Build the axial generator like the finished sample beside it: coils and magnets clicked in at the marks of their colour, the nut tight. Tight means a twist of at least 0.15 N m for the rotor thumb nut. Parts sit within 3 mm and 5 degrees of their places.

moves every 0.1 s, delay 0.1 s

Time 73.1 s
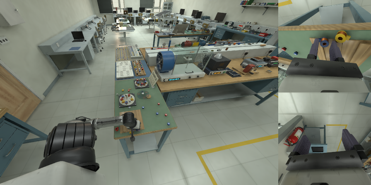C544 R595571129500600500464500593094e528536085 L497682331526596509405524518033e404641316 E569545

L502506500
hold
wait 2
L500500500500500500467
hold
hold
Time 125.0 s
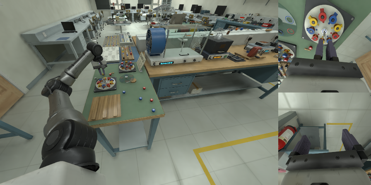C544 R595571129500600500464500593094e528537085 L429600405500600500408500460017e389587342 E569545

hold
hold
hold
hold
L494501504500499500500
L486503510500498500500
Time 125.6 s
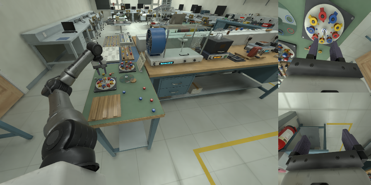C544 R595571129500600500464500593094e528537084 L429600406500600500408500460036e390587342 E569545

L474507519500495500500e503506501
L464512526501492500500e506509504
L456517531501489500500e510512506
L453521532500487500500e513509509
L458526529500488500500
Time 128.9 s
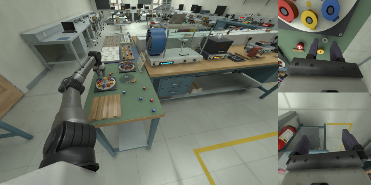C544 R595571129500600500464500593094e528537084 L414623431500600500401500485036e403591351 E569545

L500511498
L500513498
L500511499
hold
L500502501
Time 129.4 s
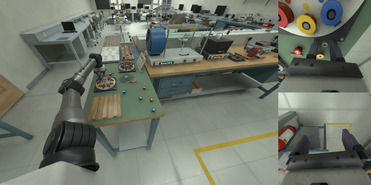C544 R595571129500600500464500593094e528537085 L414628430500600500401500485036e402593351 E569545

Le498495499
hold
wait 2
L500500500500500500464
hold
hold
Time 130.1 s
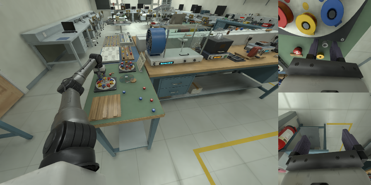C544 R595571129500600500464500593094e528537084 L414628431500600500401500485036e401592351 E569545

hold
hold
hold
hold
hold
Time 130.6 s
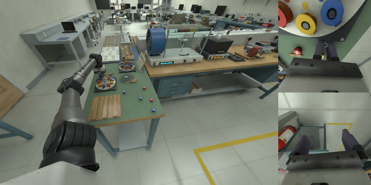C544 R595571129500600500464500593094e528537084 L414628431500600500401500485015e401592351 E569545

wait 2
L500492500
L501483499
L504469494
L509459486
L518458472
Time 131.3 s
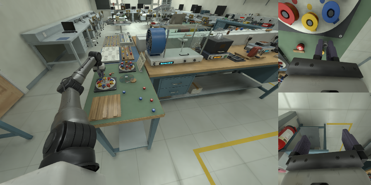C544 R595571129500600500464500593094e528537084 L415621430500600500401500485015e401591351 E569545

L525464461e485506488
L527473457e480499485
L525481460e479492485
L520492469e484495488
L514502479
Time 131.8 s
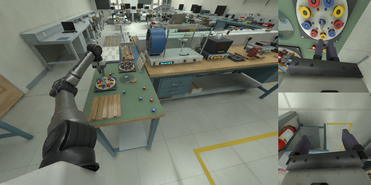C545 R595571129500600500464500593094e528537085 L426604412499600501401500485015e393591345 E569545

L507509489
L503510496
L501507500
hold
hold
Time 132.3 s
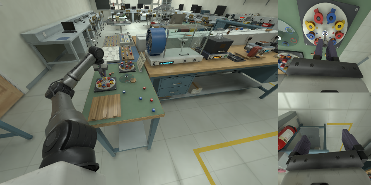C544 R595571129500600500464500593094e528537085 L430607407500600500401500485015e391592342 E569545

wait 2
L499502500
L499504500
L500506500
L500506499
L500505500
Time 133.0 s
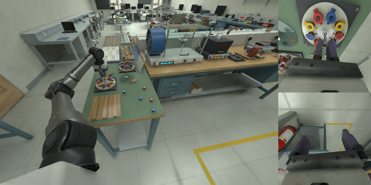C544 R595571129500600500464500593094e528537085 L429608407500600500401500485015e391592342 E569545

L500505500
L500505500
L500505500
L500505500
L500506500
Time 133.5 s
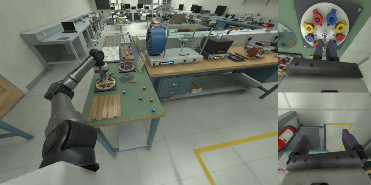C544 R595571129500600500464500593094e528537085 L429611407500600500401500485015e390593341 E569545

L500505500
L500503500501500500500
hold
hold
L500506500
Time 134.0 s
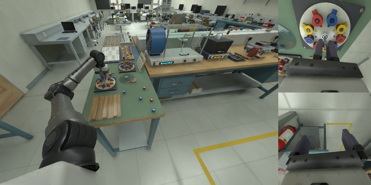C544 R595571129500600500464500593094e528537085 L429613407500600501401500485015e390594341 E569545

L500514500
L500518500e502513497
L500517500e503514498
L500512500
L500507501
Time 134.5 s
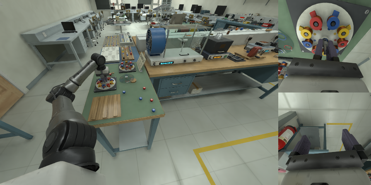C544 R595571129500600500464500593094e528537085 L430619407500600501401500485015e390598340 E569545

hold
hold
hold
L500501500500500500510
L500500500500500500509
hold
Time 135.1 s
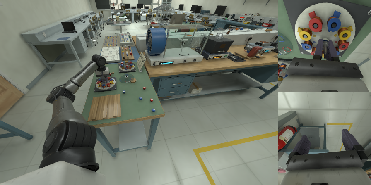C544 R595571129500600500464500593094e528537085 L430620407500600500401500485015e390599339 E569545

hold
hold
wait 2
L500491500500500500520
L501480500
L507465504
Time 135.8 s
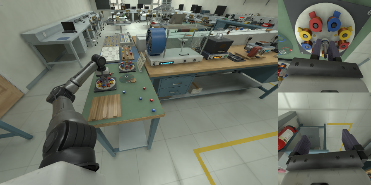C544 R595571129500600500464500593094e528537085 L429619407500600500401500485024e390598340 E569545

L517458508499500499500e514478519
L537465516498500498500e524472527
L555480523497500497500
L566494526497500496500
L567502526497500495500
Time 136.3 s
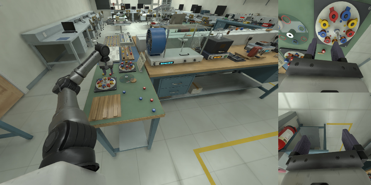C544 R595571129500600500464500593094e528537084 L443604413502600498401502485044e400588350 E569545

L558514523497500496500e541481523
L546523520498500496500
L531529513
L517531507499500498500
L507526503
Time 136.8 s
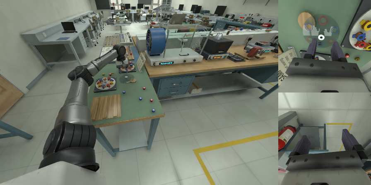C544 R595571129500600500464500593094e528537084 L469611423509599493401507485044e418579361 E569545

L502518501
L500509500
hold
L500501500
hold
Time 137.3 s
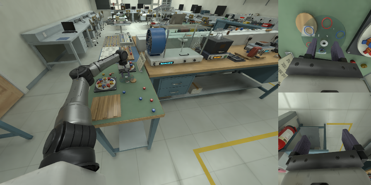C544 R595571129500600500464500593094e528537084 L471619424510599493401508485044e419578362 E569545

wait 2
L501505501502500499500
L502510501504500498500
L502513501
L501512500
L501507500
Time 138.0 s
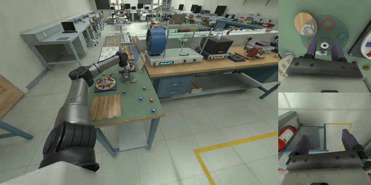C544 R595571129500600500464500593094e528537084 L472622424511599496402511485044e418580361 E569545

L500503500
hold
hold
L500500500500499500460
L500500500500499500460
L500500500500500500460
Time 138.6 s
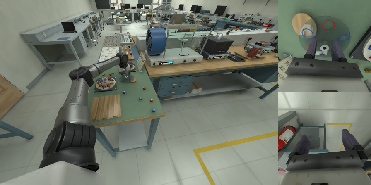C544 R595571129500600500464500593094e528537084 L472624424511599496402511485044e418580361 E569545

hold
L500500500500500500464
hold
hold
hold
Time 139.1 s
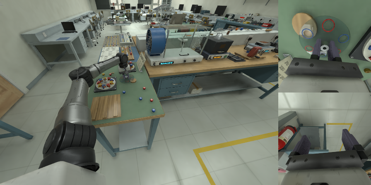C544 R595571129500600500464500593094e528537084 L472624424511599496402511485023e418580361 E569545

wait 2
L500492500
L498482499
L490470496501500501500
L478463491501500502500
L461464483501500504500
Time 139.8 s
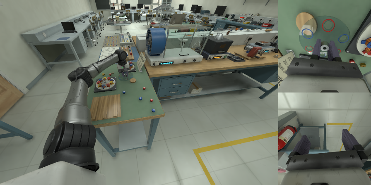C544 R595571129500600500464500593094e528537084 L469616423511599497402510485023e417581360 E569545

L449471477501500505500
L446480475501500505500
L449486477501500505500e469512480
L452489479501501504500e464497478
L453490480501501504500e462491475
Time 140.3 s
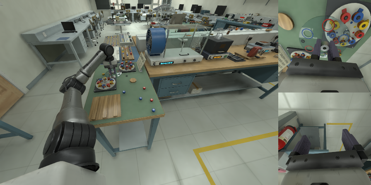C545 R595571129500600500464500593094e528537085 L445604412503600500401503485023e404591352 E569545

L459494482e469493478
L471501486e478499482
L483507492e487503488
L493510497e495509493
L499508500e500508498
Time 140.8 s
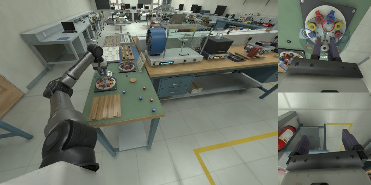C545 R595571129500600500464500593094e528537085 L430603405501600500401501486023e390590342 E569545

L501504500e502504501
L500501500e501503500
hold
hold
hold
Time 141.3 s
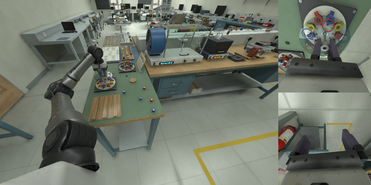C544 R595571129500600500464500593094e528537085 L430605405501600500401501486023e390592341 E569545

L500501500
L500503500
L500505500
L500505500
L500505500
L500505500
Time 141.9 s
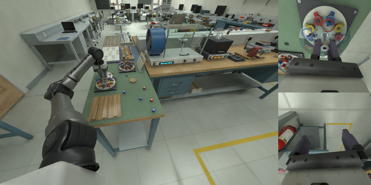C544 R595571129500600500464500593094e528537085 L430607405501600500401501486023e390593341 E569545

L500505500
L500505500
L500505500
L500505500
L500504500
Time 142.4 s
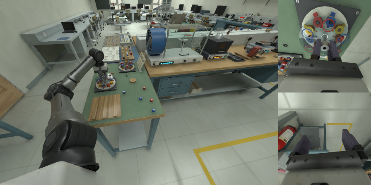C544 R595571129500600500464500593094e528537084 L430610405501600500401501486023e389594340 E569545

hold
L500501500
hold
hold
L500509500
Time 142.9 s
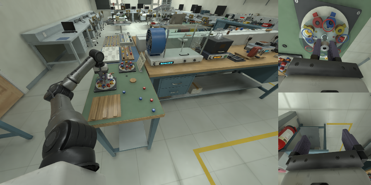C544 R595571129500600500464500593094e528537084 L430611405501600500401501486023e389594340 E569545

L500517500
L500516499
L500507499
L500502500
hold
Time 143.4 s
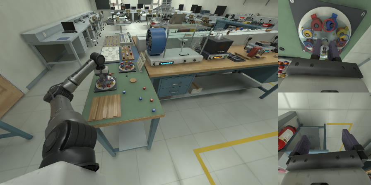C544 R595571129500600500464500593094e528537084 L430616405501600500401501486023e389596339 E569545

hold
L500501500500499501510
L500500500500499501509
L500500500500500500500
hold
hold
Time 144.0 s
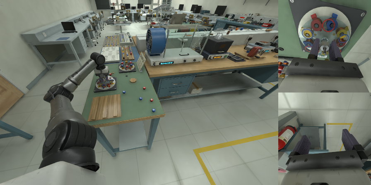C544 R595571129500600500464500593094e528537084 L430616405500600500401500485032e389596339 E569545

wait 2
L500492499500500500508
L501482500
L507471505
L516466513e516480520
L532474525e530480530
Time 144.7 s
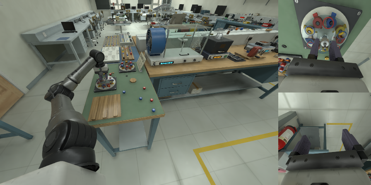C545 R595571129500600500464500593094e528537085 L431610406501600500401501485032e390594341 E569545

L546486536e542481535
L554496541e550479537
L555500542e551472533
L553508541e551468528
L550515539
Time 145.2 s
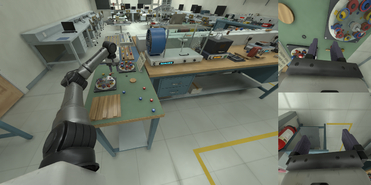C544 R595571129500600500464500593094e528537085 L452603423500600499401500485040e410583357 E569545

L541526531
L529533523
Re500499500 L515537513e522487505
L505533506
L500525502
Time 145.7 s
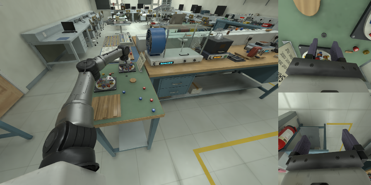C544 R595571129500600500464500593094e528537085 L471615437500600500401500485040e431569365 E569545

L499518500
L500508500500500500500
L500503500
hold
hold
